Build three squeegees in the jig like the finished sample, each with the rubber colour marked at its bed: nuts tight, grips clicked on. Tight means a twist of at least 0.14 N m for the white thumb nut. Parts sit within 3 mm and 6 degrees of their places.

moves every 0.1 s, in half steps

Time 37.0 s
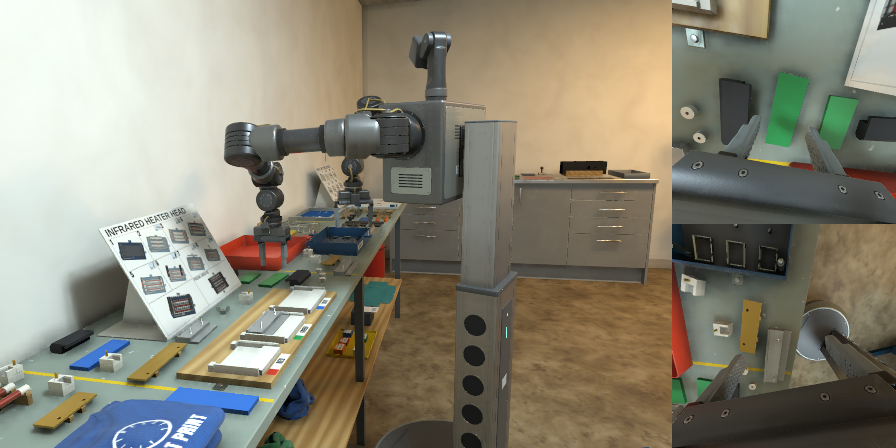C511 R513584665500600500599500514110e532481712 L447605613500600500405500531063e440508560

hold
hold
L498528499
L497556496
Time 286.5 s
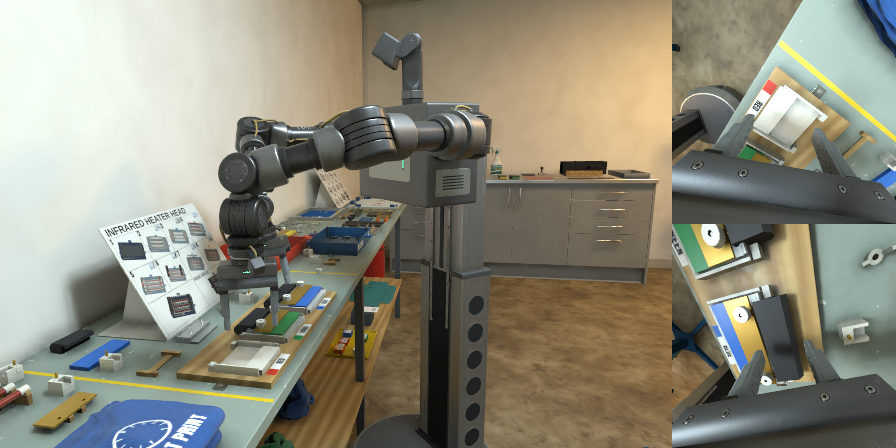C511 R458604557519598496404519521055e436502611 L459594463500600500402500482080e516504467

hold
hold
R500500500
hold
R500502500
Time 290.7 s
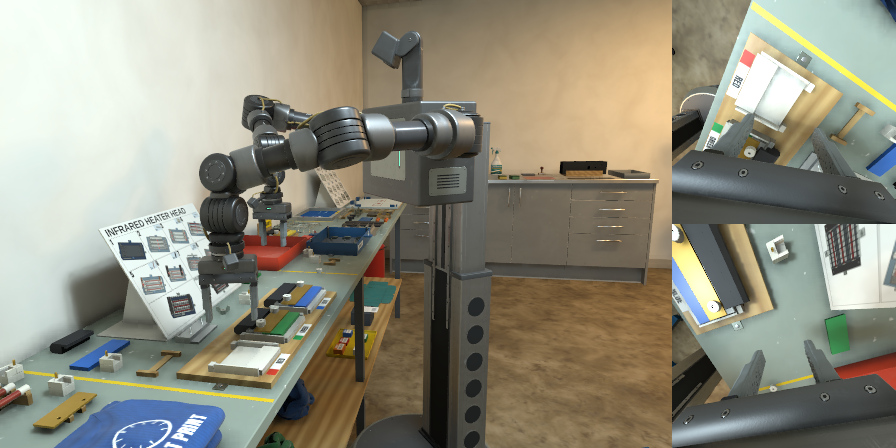C511 R450585599500600501405500532055e434483645 L444594475500600500400500493080e504504473

R499500506 B500500435
B500500434
B500500440
B500500450
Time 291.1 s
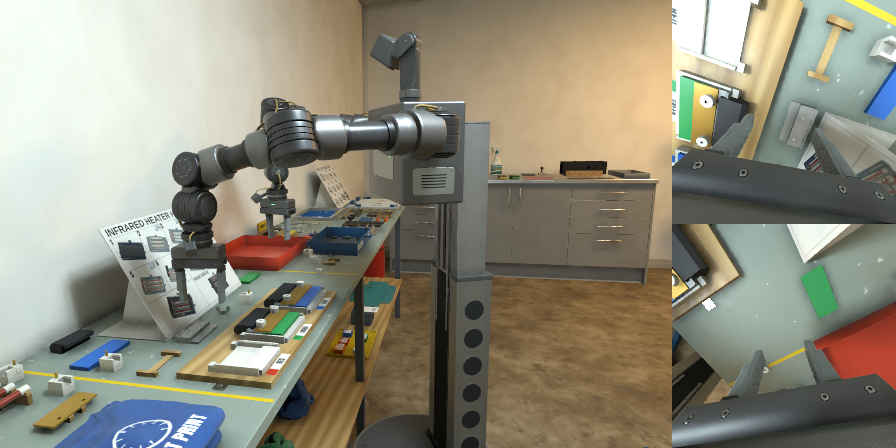C511 R452585621500600500413500550055e445483670 L422594502500600500401500512080e480504488

B500500463
L502500496 B500500481
R499500497
L503500493
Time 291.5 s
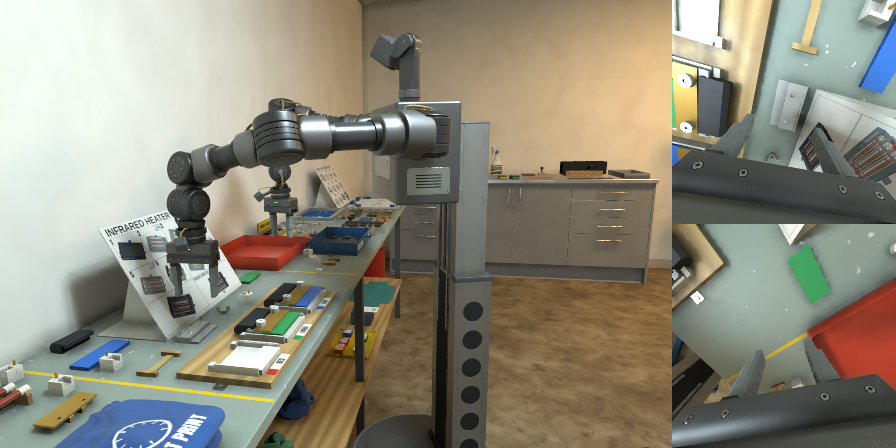C511 R453585627500600500416500554055e450483679 L417594509500600500401500517080e472504494

hold
R501500498
hold
hold
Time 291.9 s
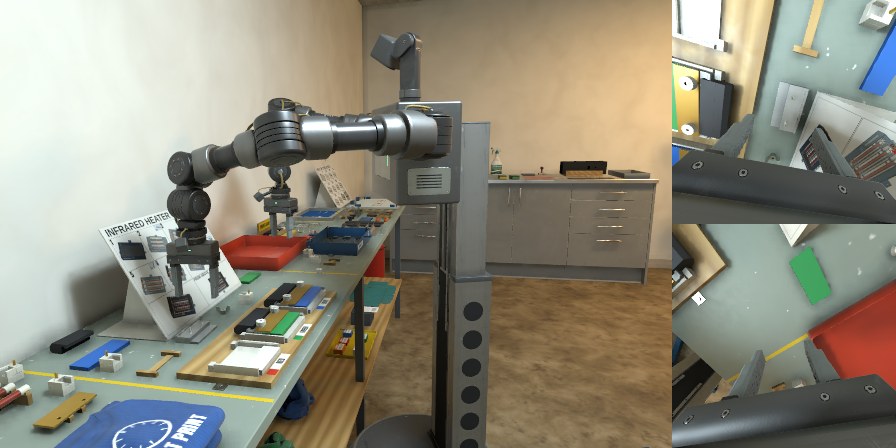C511 R453585627500600500416500554055e450483678 L418594508500600500401500517080e473504493

hold
hold
L501504498
L499528502
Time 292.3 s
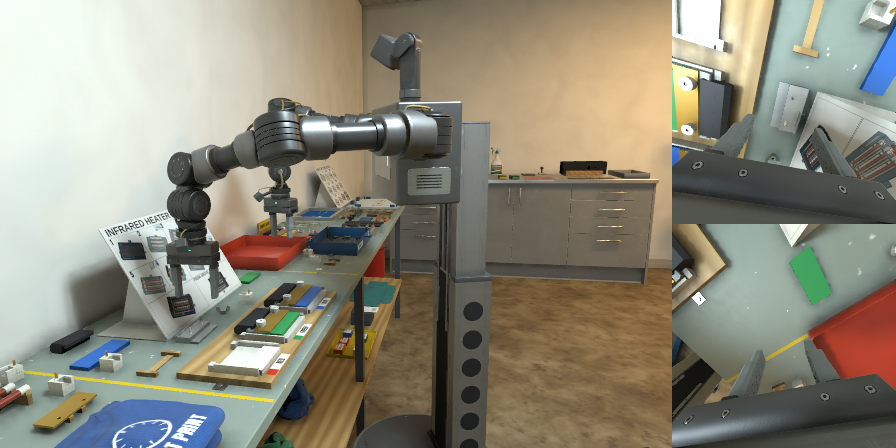C511 R453585626500600500416500554055e450483678 L418595508500600500401500517080e473504493

L498552504
L498558504
L499544502
L499524502
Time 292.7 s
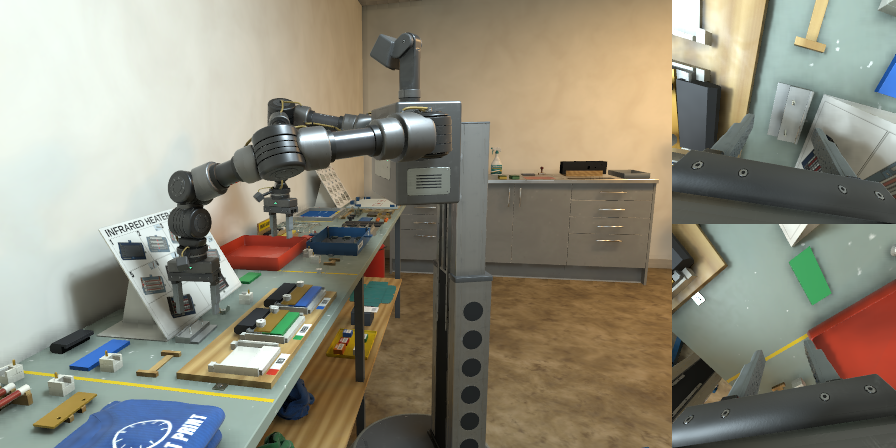C511 R453585627500600500416500554055e450483678 L417605509501600500401501517080e472511496

L500508500
hold
hold
hold
L500520500
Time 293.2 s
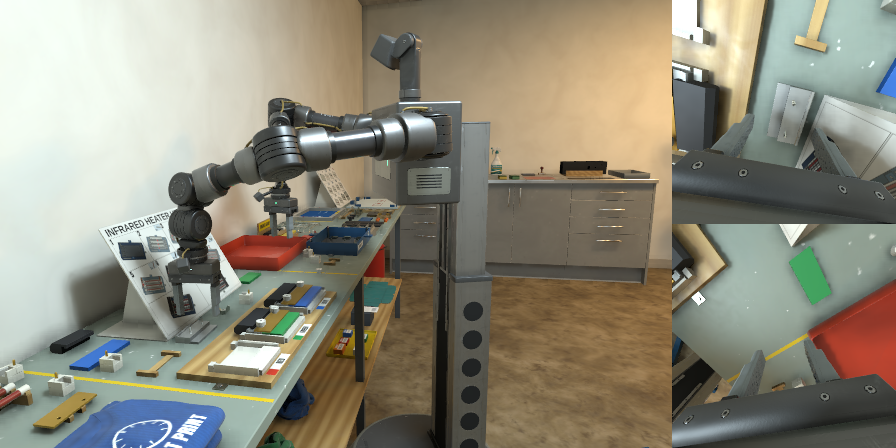C511 R453585627500600500416500554055e450483678 L417605509500600500401500517080e472512496

L500538500
L500546500
L500540500499500502466
L504530500
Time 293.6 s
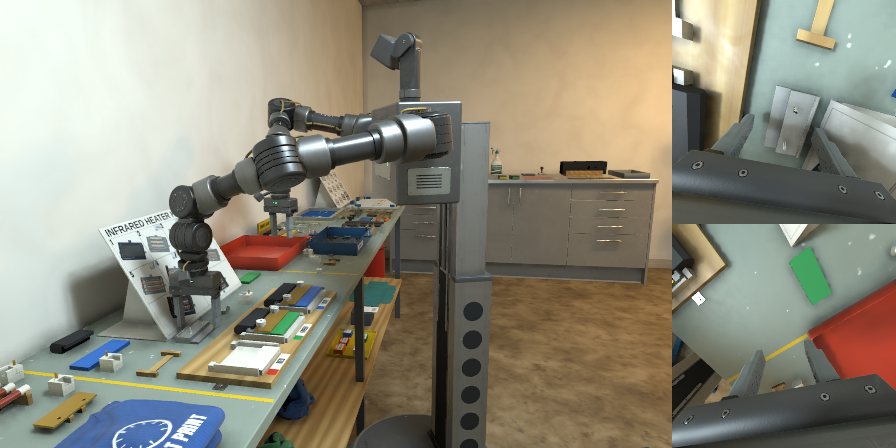C511 R453585627500600500416500554055e450483678 L417613509500600500401500517080e471517499

L510518498
L507508499
hold
hold
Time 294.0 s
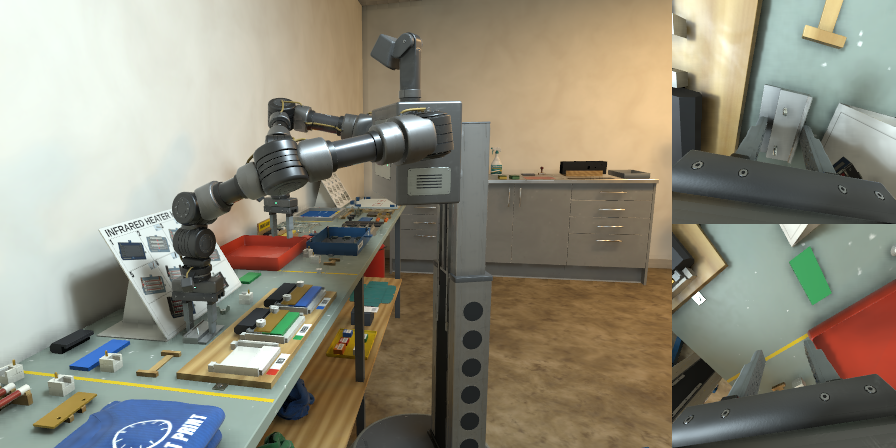C511 R453585627500600500416500554055e450483678 L418616509500600500401500517046e472519498

L500500500500500500482
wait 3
L500500500
hold
hold
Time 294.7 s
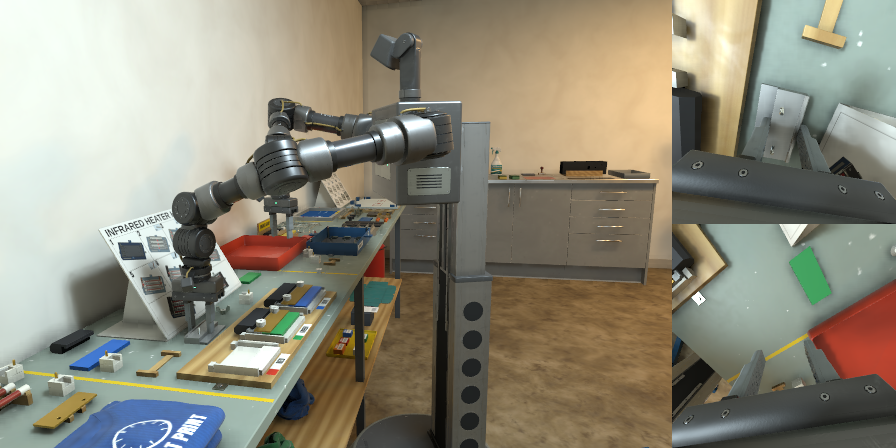C511 R453585627500600500416500554055e450483678 L418616509500600500401500517037e472519498

L500468500500502500500
L501432498500506500500
L508400488500506500500
L521396474500506500500
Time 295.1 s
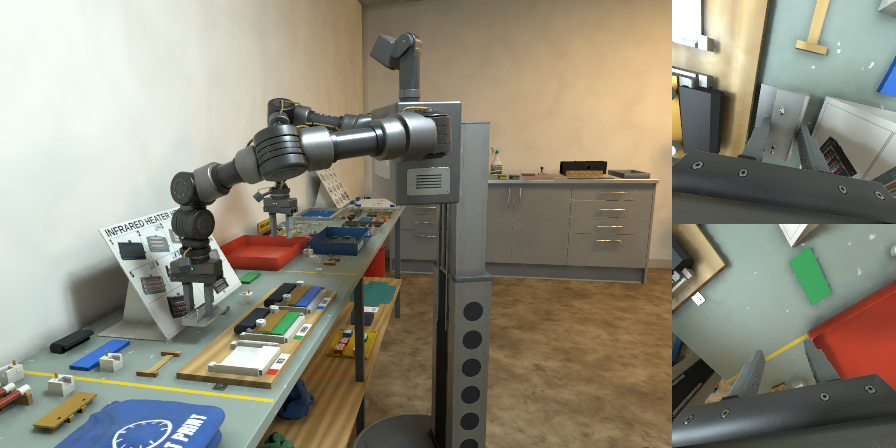C511 R453585627500600500416500554055e450483678 L419602507499600500402499520037e473511493

L544424444e540440424
L566462416503500499500
L576490399503496499500
L579498394501496498500
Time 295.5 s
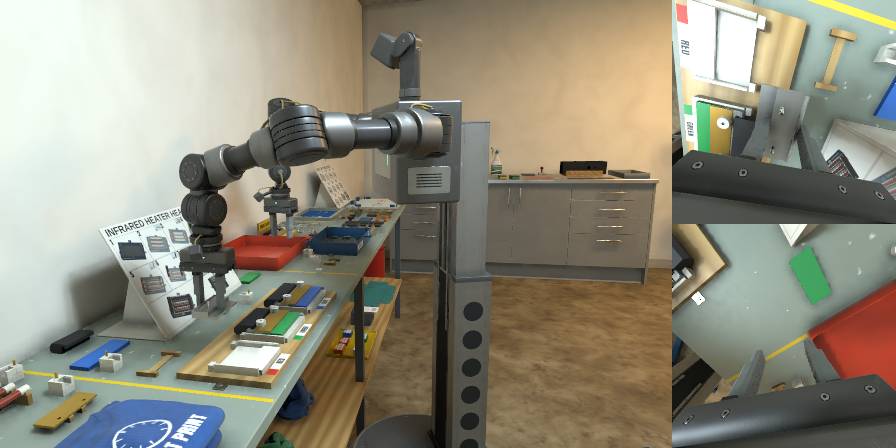C511 R453585627500600500416500554055e450483678 L432594490499600500402499520037e485503475

L579500398501496498500
L577506402
L562530421500500500500
L544556444498504499500
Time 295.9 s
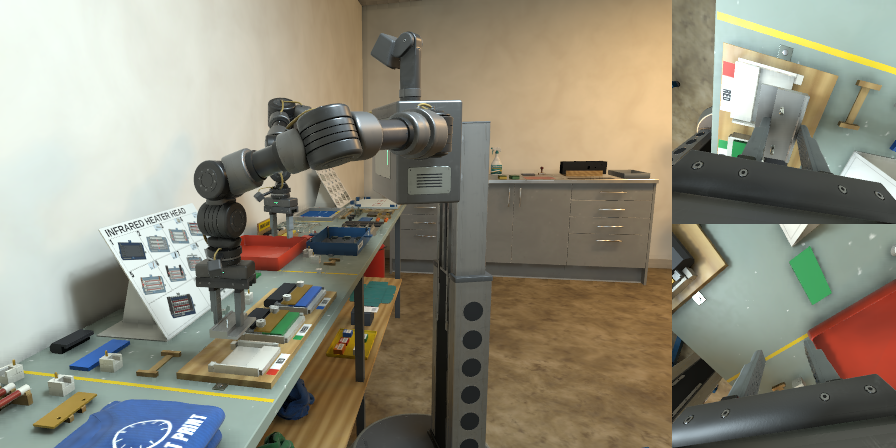C511 R453585627500600500416500554055e450483678 L446599472499600501402499519037e500504460

L523560471498506499500
L507544490500506500500
L500522500
hold
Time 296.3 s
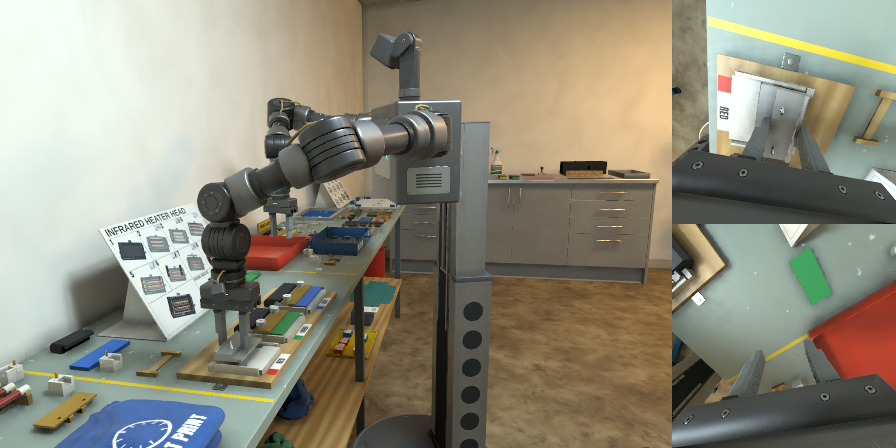C511 R453585627500600500416500554055e450483678 L448607469500600500403500523037e501509459

hold
hold
hold
L500502500
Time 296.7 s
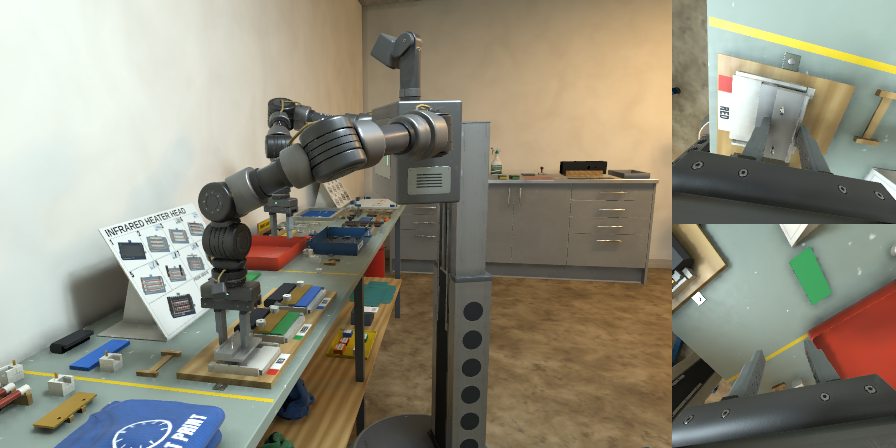C511 R453585626500600500416500554055e450483678 L448607469500600500403500522037e501509459

L500504500498498499500
L503504499
L503502499
L503502499
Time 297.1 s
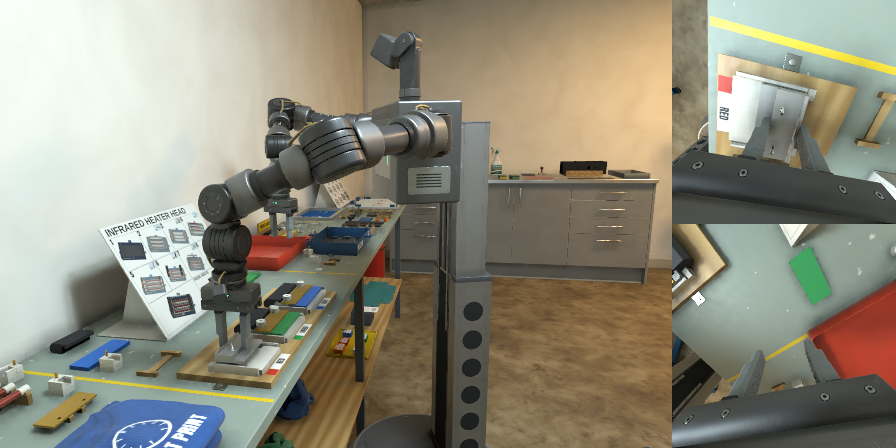C511 R453585627500600500416500554055e450483678 L448608469500600500402500522037e501509459

L500506500
L500508500
L499508502
L500508500
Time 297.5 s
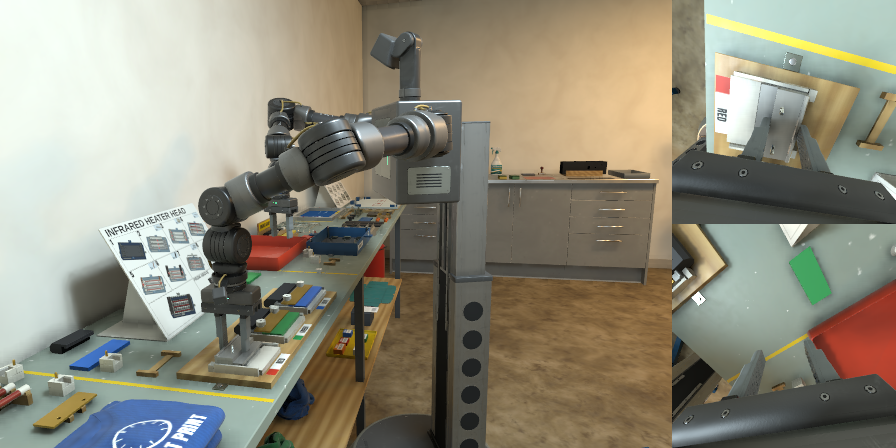C511 R453585627500600500416500554055e450483678 L448609469500600500402500522037e501510460

L500510500
L500508500
L500508500
hold
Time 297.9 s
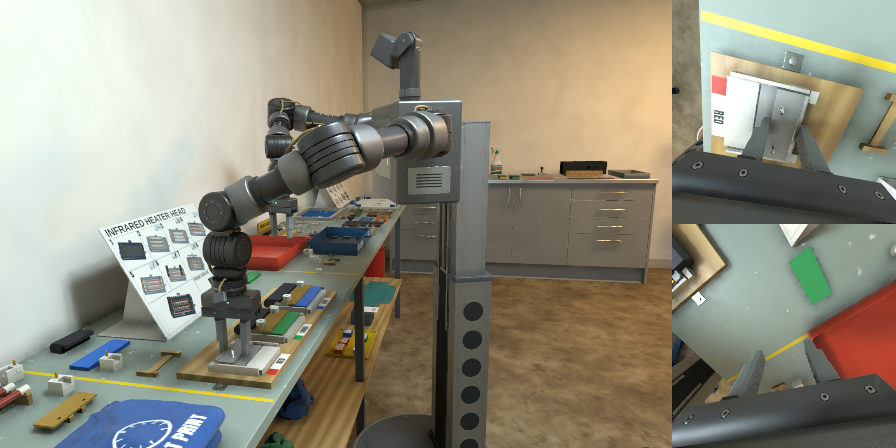C511 R453585627500600500416500554055e450483678 L448611469500600500402500522037e500512460

hold
hold
R502502523500514500507 L500502500500500500514
R502506552500530500500 L500502500500500500511
R503510583500548500500
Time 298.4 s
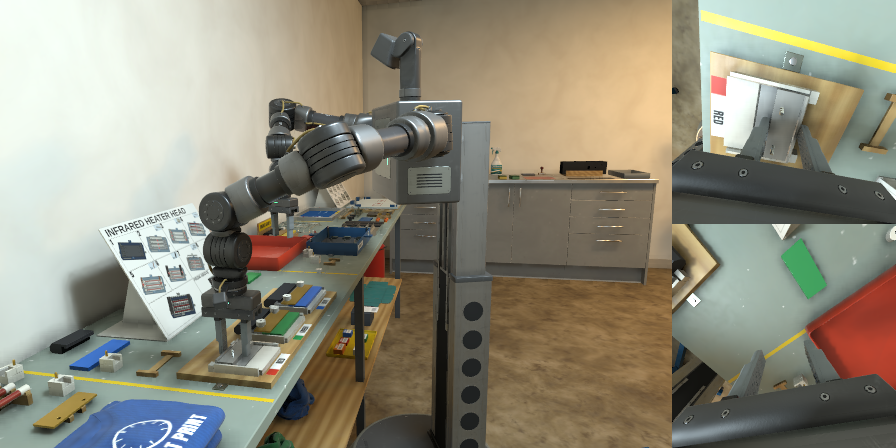C511 R453585631500600500421500562060e451484683 L448611469500600500402500522047e500512460

R501512605500560500500 L499494502
R504512619500568500500 L501462503e501474494
R506514624500574500500e549512621 L503428508e510452489
R507512625500574500500e560520621 L512410536
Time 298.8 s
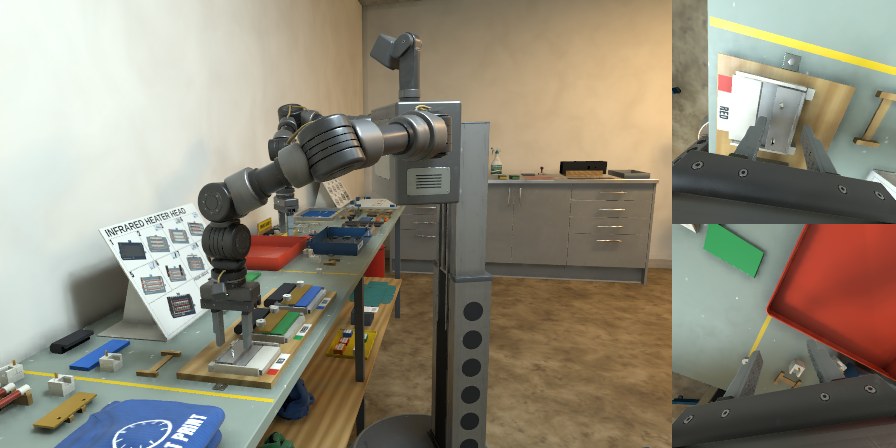C511 R454588654500600500458500591062e458487706 L448605470500600500402500522048e501507459

R506512627500574500500e572534625 L521414572
R506514627500574500500 L530438605e495462506
R504516628500574500500 L534460624501500498500e478464518
R503516625502574501500 L537474632e468476527
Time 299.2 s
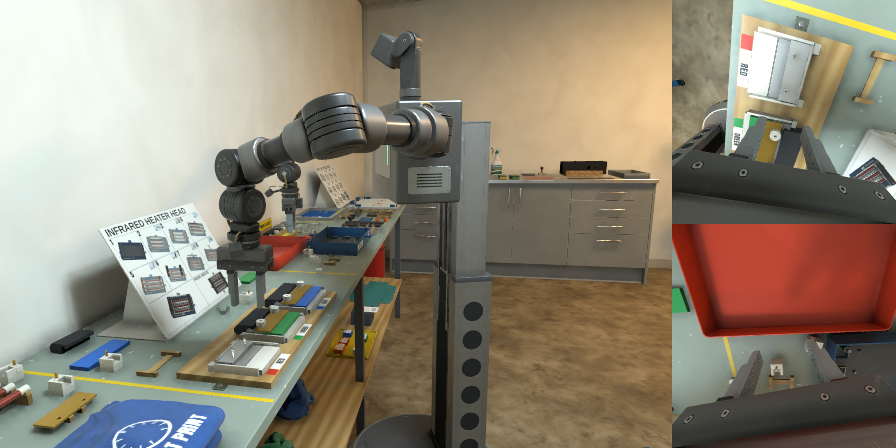C511 R455590680500600499510501599062e474492730 L454591488499600500402500521048e501498459

R505514626502574501500 L538478631e458474538
R506512624502574501500 L536478625e447468550
R506512624500572500500 L532478615e448468553
R505512626500572500500 L526484590e460484543
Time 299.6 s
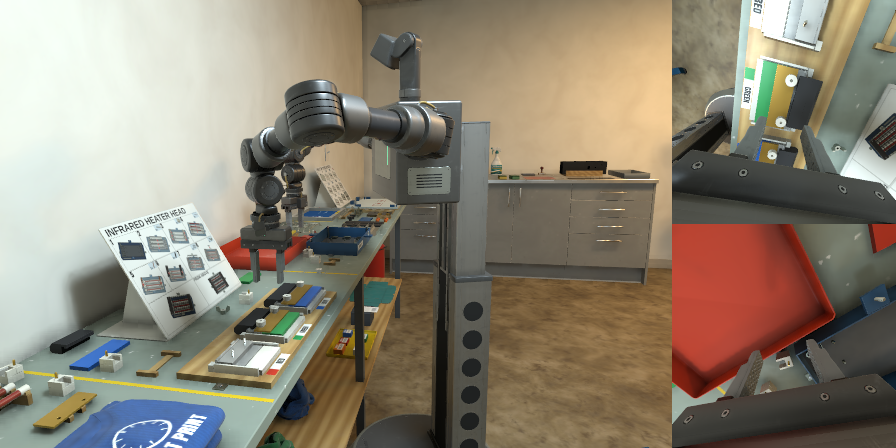C511 R456593706500600500559500580062e493497746 L461586514499600500402500521048e492492468

R505510626500572500500 L518492560
R504504628503572499500 L509494528
R505500626503572499500
R503498630502572501500
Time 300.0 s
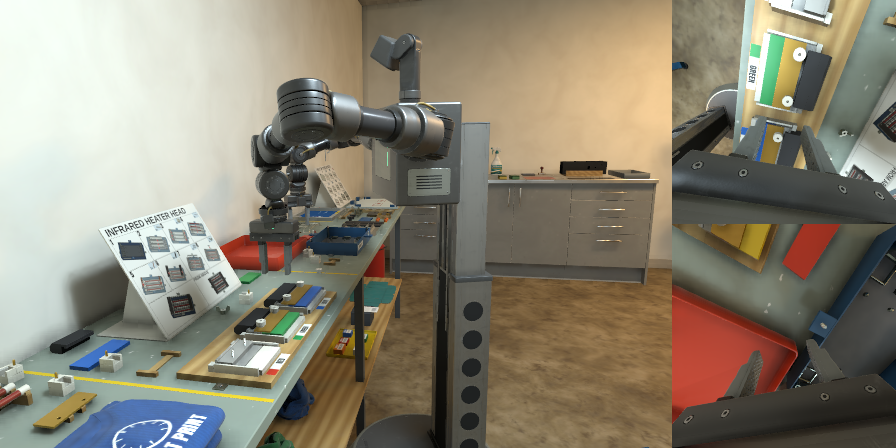C511 R457595733501600499592500540062e509502753 L463585522500600500402500521048e488491472

R504500628502570501500
R505502631502568501500e521504508
R504506623503566499500e505498503 L499500502
R500524593502556501500e490502498
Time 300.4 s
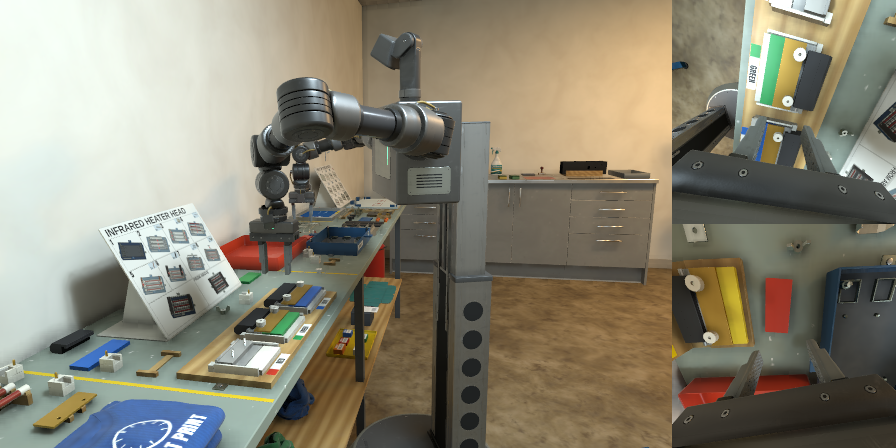C511 R459595760500600499600500491062e514503755 L463585522500600500402500522048e488491472

R497546558502542501500e479512492
R498550528503528499500e478518490
R498542510502516501500
R498524499
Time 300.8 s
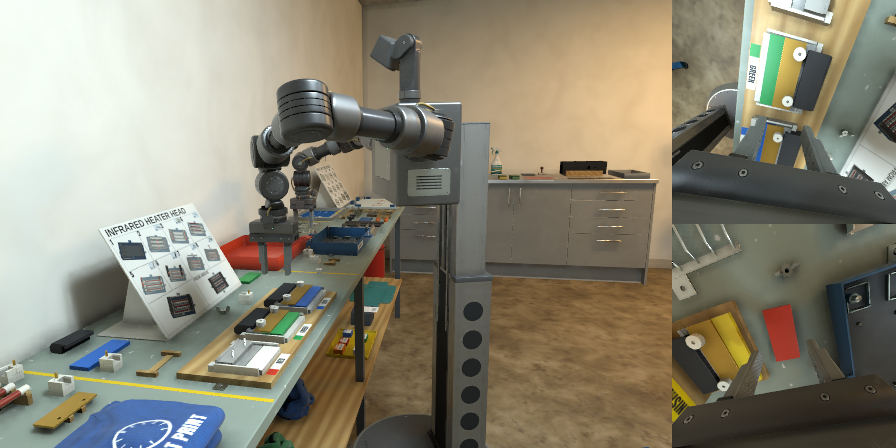C511 R458605768500600500595499468062e510506754 L463585522500600500402500522048e488492472

hold
hold
hold
hold
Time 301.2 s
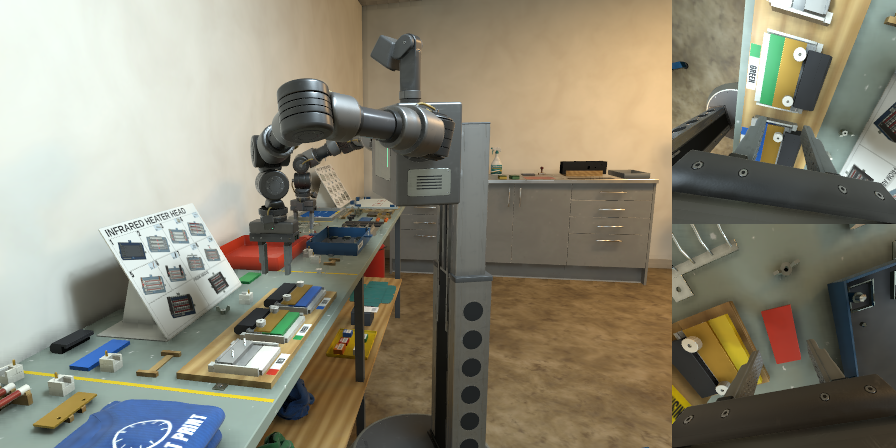C511 R458606767500600500595500468062e510507754 L463585522500600500402500522048e488492472

hold
R500528504
R501556507
R501560507501500498500
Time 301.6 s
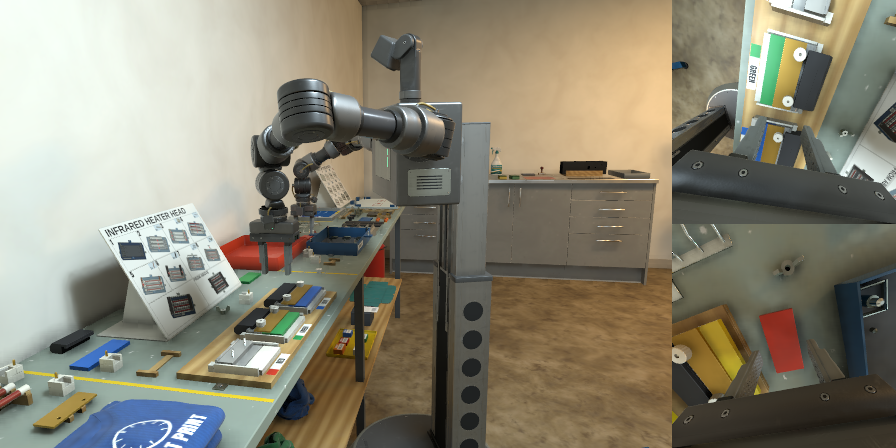C511 R458613768500600500595500468062e508508753 L463585522500600500402500522048e488492472

R498546504
R500526500500500500500
R503510499
hold
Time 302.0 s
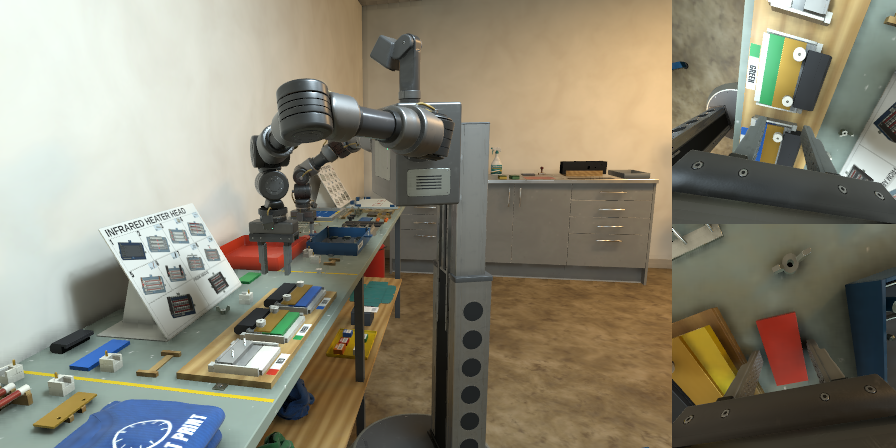C511 R458618769501600500595499468062e505511751 L463585522500600500402500522048e488492472

hold
R500500500500500500476
hold
hold
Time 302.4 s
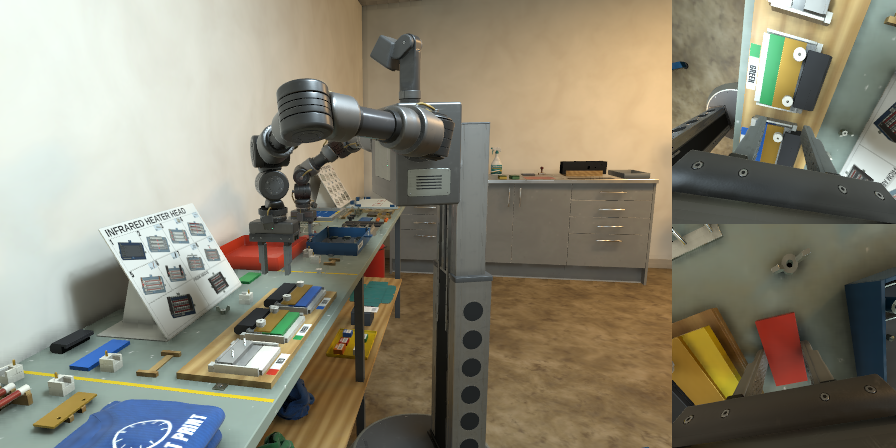C511 R458618769501600500595499468046e505511751 L463585522500600500402500522048e488492472

hold
hold
hold
R500466500500498500500 L506500529
R499428497500494500500 L513500561
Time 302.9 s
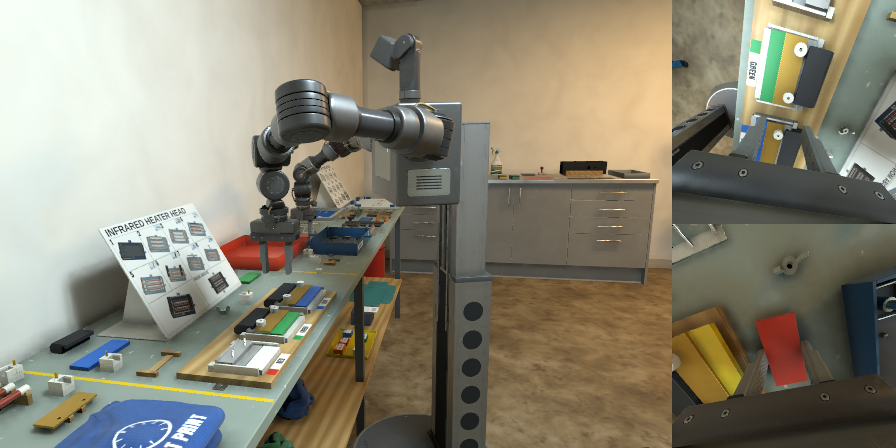C511 R458613768500600500595500469046e506510752 L464585525500600500402500522048e487492473

R498396490500488500500 L521500592
R497390474498478499500 L526498605
R491422438498456499500 L526498614e440496600
R483462404501436498500 L525500616e443482612
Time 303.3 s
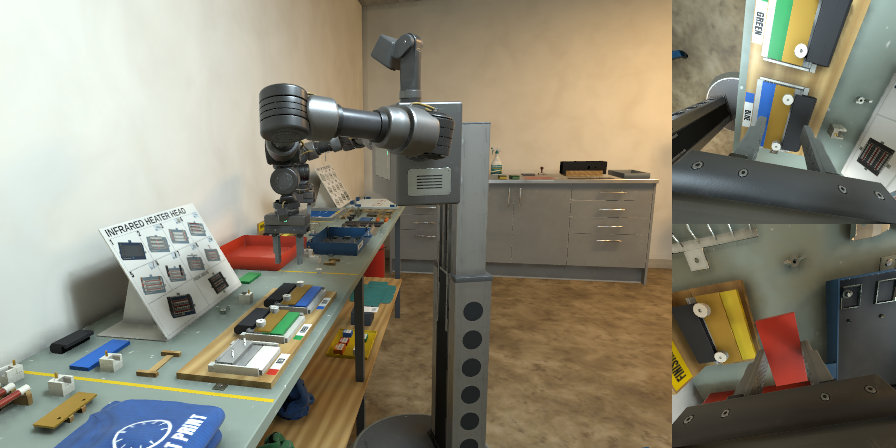C511 R457595760500600500600500491046e513505755 L469585547500600500402500522048e476492489

R479488381501426498500 L522500608e453474615
R478498377500424500500 L521500592e466484597
R482500379498426499500 L516498565e479496568
R485498378498426499500e451500481 L513500544
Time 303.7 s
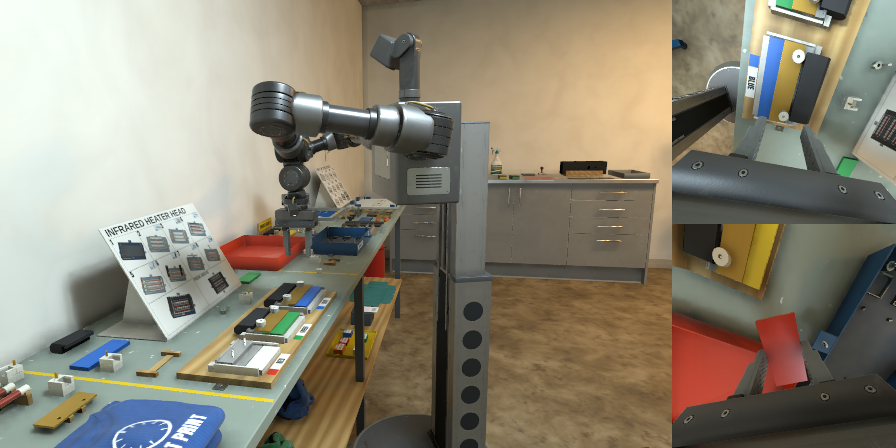C511 R453595735500600501590499543046e507503752 L473585564500600500402500521048e468488509

R483488377498424499500 L506500520
R480482378498424499500
R479470380498424499500
R480462382500424500500
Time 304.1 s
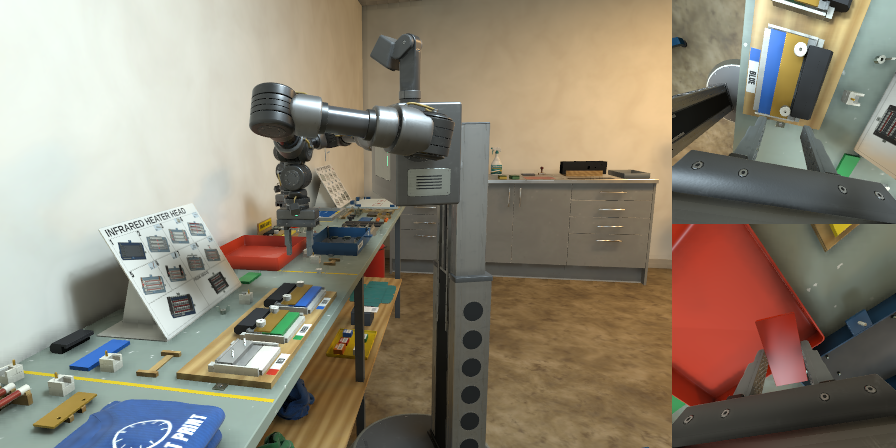C511 R449591711500600501554499584046e494501746 L473585566500600500402500521048e467489512

R481458385500426500500e429462453
R482456383498424499500e425452443
R483458386498426499500e427446435
R483460390498430499500e433448431
